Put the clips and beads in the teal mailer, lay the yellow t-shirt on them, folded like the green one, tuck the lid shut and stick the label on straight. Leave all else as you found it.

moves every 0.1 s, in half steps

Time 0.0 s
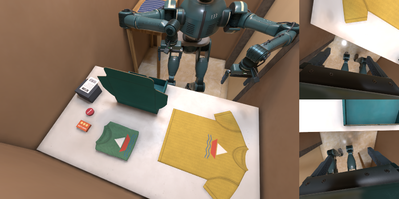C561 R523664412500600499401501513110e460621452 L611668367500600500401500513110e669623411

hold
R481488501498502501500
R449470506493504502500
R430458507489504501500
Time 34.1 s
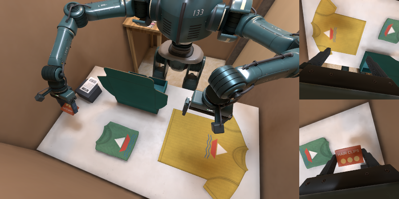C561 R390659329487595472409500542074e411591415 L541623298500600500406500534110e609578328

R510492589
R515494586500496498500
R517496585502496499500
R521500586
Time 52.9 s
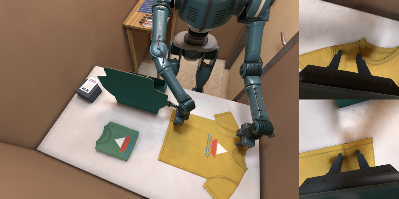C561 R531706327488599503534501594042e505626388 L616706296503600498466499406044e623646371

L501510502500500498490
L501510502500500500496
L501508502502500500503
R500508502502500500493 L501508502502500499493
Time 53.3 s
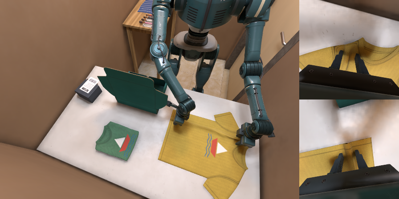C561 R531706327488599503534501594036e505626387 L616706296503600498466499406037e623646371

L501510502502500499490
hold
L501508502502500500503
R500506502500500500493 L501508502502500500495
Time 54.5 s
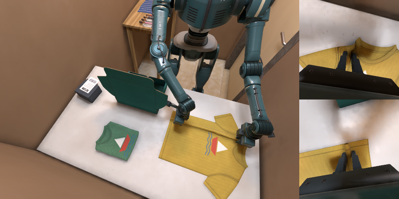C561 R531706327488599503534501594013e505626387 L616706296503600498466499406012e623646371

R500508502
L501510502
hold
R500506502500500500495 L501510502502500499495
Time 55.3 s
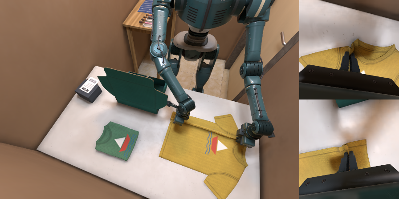C561 R531706327489599503534501594004e505626388 L616706296503600499466500406005e623646371

L502510500500500500490
hold
L501510502
hold
hold
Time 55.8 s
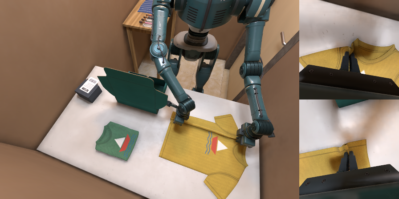C561 R531706327489599503534501594004e505626388 L616706296503600498466499406004e623646371

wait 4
L501508502
hold
R498506501
L501510502
hold
hold
R498508500
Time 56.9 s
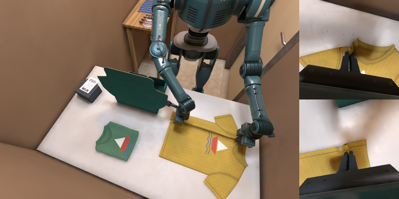C561 R531706327489599503534501594004e504626388 L616706296503600498466499406004e623646371

hold
hold
L501510502502500499500
hold
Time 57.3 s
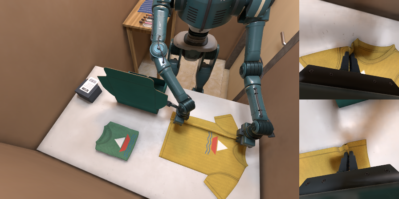C561 R531706327489599503534501594004e505626388 L616706296503600498466499406004e623646371

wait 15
L501508502
hold
L502510500
hold
hold
hold
hold
hold
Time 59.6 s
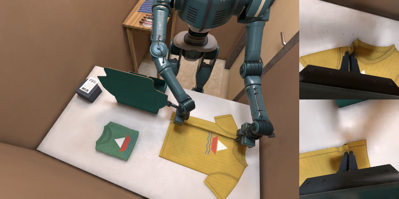C561 R531706327489599503534501594004e505626388 L616706296503600498466500406004e623646371

L501508502
hold
hold
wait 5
R498488501502500500500 L501490502
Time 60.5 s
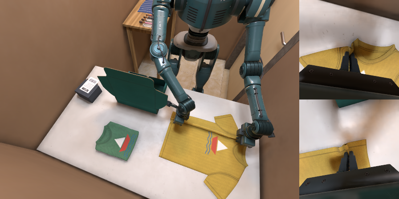C561 R531706327489599503534501594004e505626387 L616706296503600498466499406004e623646371

R498468501 L501472502
R498460500500500502500 L502462500
R500460502 L502462500
R500460502495500503500 L502460500496500501500
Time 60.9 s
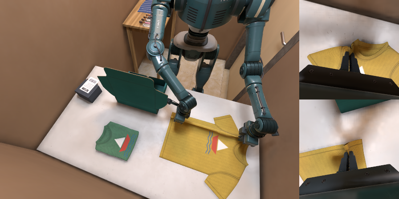C561 R531700327488599504534501594004e500622387 L617700296503600499466500406004e624647372

R500458500491500504500 L502458500489500501500
R500460500490500506500 L502460500489500503500
R500462500490500506500 L500462498491500504500
R500460500491500504500 L500462498489500503500
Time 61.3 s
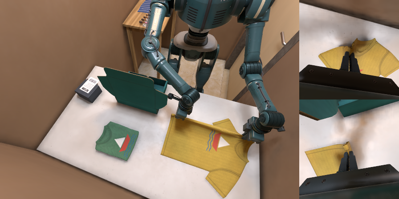C561 R531690327484599496534509594004e494617386 L617690296501600491466492406004e626650374

R498458500491500504500 L500458500489498501500
R500458500491500504500 L502460500489498501500
R500462500491500504500 L502462499489500503500
R500460500488500505500 L502462500489500503500
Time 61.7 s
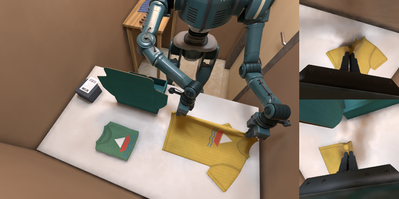C561 R531680327482598489533517593004e490612387 L617681296499598482467483407004e627652377

R500458502488500505500 L502458500489500503500
R500460502490500506500 L502460500489500501500
R500462500491500504500 L500462498489500501500
R500460500491500504500 L500460498489500503500
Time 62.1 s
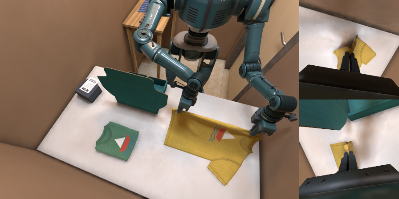C561 R531672328478596481532526591004e487607387 L617672297498597474467475409004e628653377

R500460500491500504500 L502458500489500503500
R500474500493500502500 L502474500
R500492500498500501500 L500492500
hold
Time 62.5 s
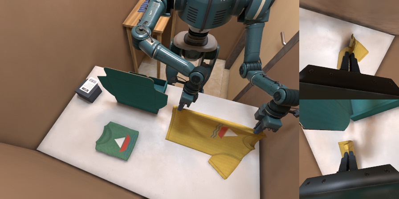C561 R531666328476594476532531590004e486604387 L617666297496595470467470410004e628653378

hold
hold
hold
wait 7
R500486502496500501500 L500486500496500501500
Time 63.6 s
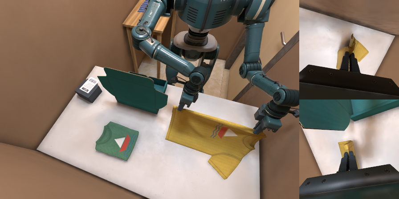C561 R531666328476594476532531590004e486604387 L617666297496595470467470410004e628653377

R501472504491500502500 L501472502491500504500
R502466509489500501500 L504466509488500505500
R504472516489500501500 L507472514486498505500
R509490523489500501500 L509490521489498503500
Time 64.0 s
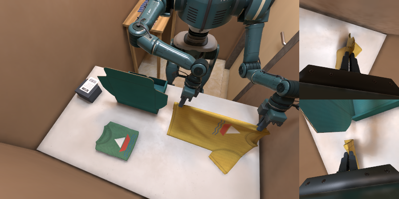C561 R532659330475592469531538587004e483600388 L618660299493592461469461413004e629655380

R511506530493500502500 L511506528493500502500
R511518530496500501500 L511516528
R508522525498500501500 L510522525498500501500e515520531
R508524525 L510524525e517520531
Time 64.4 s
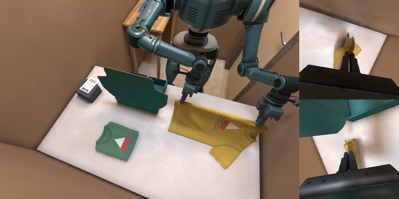C561 R534663336474590466531541586004e482602388 L620663304492591458469458415004e631660386

R510524525 L510526525
R508526525498502501500 L509526523498500501500
R508524525 L509524523
R508524525 L508524525
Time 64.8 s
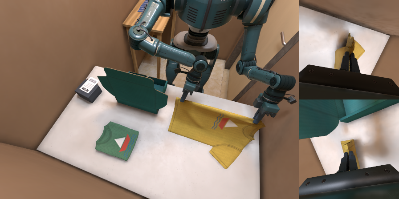C561 R536669342474590465531543585004e482605388 L622669310492590457469457415004e634664393

R508524525 L508526525498498500500
R508524525498500501500 L511526523
R508524525 L511524523498500501500
R508526525 L508524525
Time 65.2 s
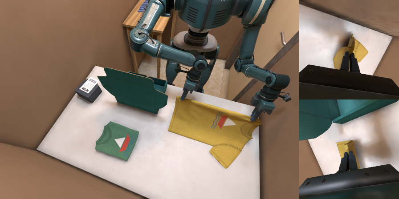C561 R538674347473589464531544584004e483608389 L624674316491589456470455416004e635668401

R508526525498498500500 L508524525
R509524523 L511524523498500500500
R508524525498500501500 L511524523
R508524525 L510526525498498501500
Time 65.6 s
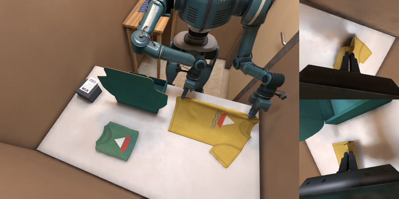C561 R540680352473588462531545584004e484611389 L626680321491589455470455416004e636670409

R510524525 L510526525
R508524525 L508526525
R508524525498500501500 L508524525498500500500
R509524523 L509524523
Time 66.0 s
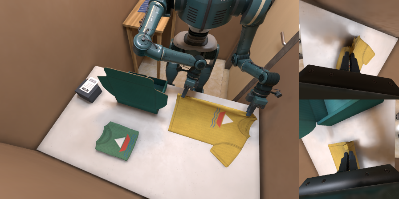C561 R542685358473588461530547583004e485615389 L628685326491588454470453417004e637672417

R508524525 L511524523498500501500
R508524525 L511524523
R508524525498500500500 L508524525
R507522522 L509524523498500500500
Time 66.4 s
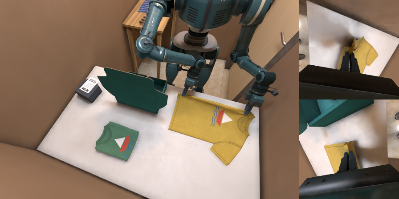C561 R544691363473588460530547583004e487619389 L630691332490588453470452417004e638673426

R508520518498500501500 L509520521
R507522520 L509520521
R508524525 L509524523498500501500
R508524525 L509526523
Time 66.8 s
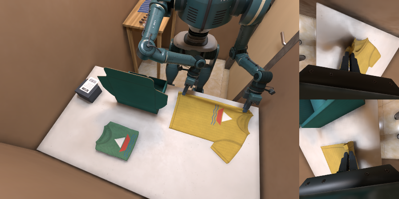C561 R545695367472587459530548582004e489623390 L631695336490587452470451418004e638673433

R508524525498500501500 L508526525
R508524527 L510526527498498500500
R511526530 L513526530
R510522532 L512522532
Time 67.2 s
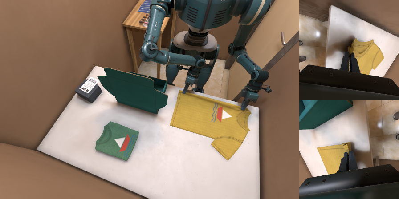C561 R547700373472586458529549582004e492627391 L633701342490587451471450418004e638673442

R511516530 L511516530
R511512530 L511512528
R509512529 L511510528
R506506518 L506506518
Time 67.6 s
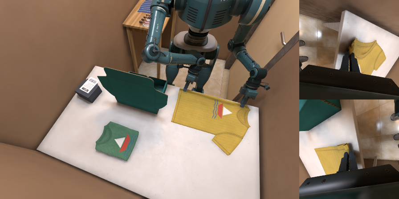C561 R550704379472586458530549582004e495631392 L636704348490586451470450418004e639671449

L503502505
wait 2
L500500500
hold
R498502500
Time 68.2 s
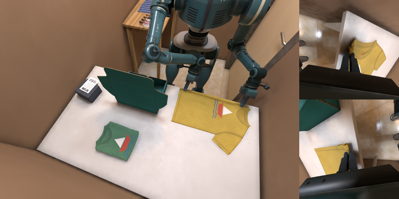C561 R550704380472586458530549582004e495632392 L636704349490586451470450418004e639671450

hold
hold
hold
R500496500498500500518 L502496500500500502518
R500490502496500501525 L501492502500500502524
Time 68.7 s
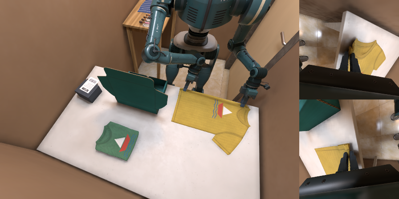C561 R550703380472586457530550581011e495632392 L636703349489586451471450419011e639671450

R501490502 L503492505e509498504
R503492503500500500500 L501492504e509498504
R501494502 L501494502
R500494502 L500496502
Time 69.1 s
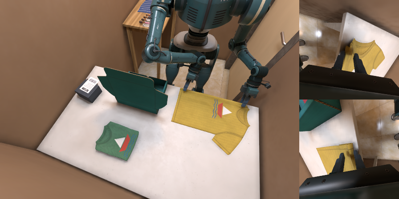C561 R550702381471586457529550581029e496631392 L636702350489586451471450419028e641671451

hold
L500498500
hold
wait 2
R508476510502500499512e504484491 L504476509504502501512
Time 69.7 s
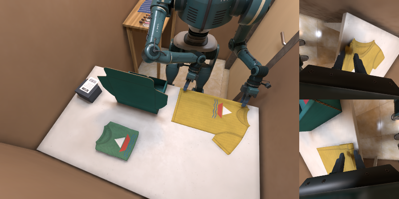C561 R550701381471586457529551581029e495631392 L636701350489586451471450419028e641671451

R511454515507500496519e503458480 L504454516508502502519
R505450497514500495500e488450482 L497452497513502499500
R492460473520500495511e469456492 L489460470519502497513
R483474452522500493500 L481472452522502493500
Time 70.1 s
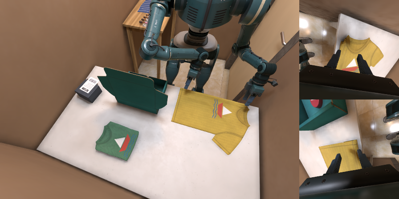C561 R550691379475591467531539586050e493622389 L635691347490592461469460414051e644671441

R479484443520502493500 L479482443520502493500
R479494443518500492500 L478492443518502492500
R479504445516500494500 L479502445516500494500
R479510443516500494500 L479508445516500494500
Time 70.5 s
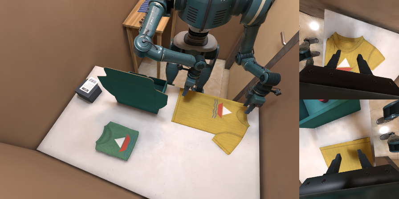C561 R546690368479596479533527590050e486617389 L631690337494596473468472410051e643671419

R481510446516500494500 L477510445516502494500
R478510443516500494500 L478510443516502494500
R477512438516500494500 L476510440516500494500
R478512441516500494500 L478508441516500494500
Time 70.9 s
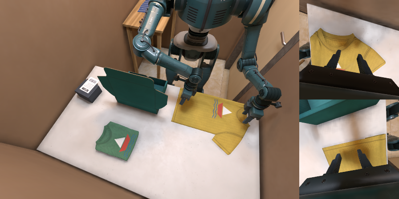C561 R541693353485599493534512593050e485617390 L626693322500599487466488407051e638667401

R481510446516500494500 L478508443516500494500
R481508446516500496500 L479508445516502496500
R484508450514500495500 L479506451514502495500
R490504468507500496500 L487504470
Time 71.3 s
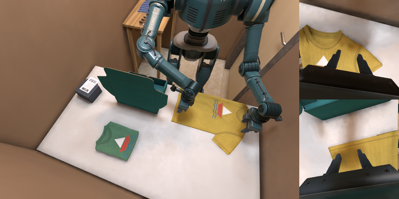C561 R537694342489599504535500594050e489618388 L622694311503600499466500406051e632659385

hold
hold
L502500500500500500500
hold
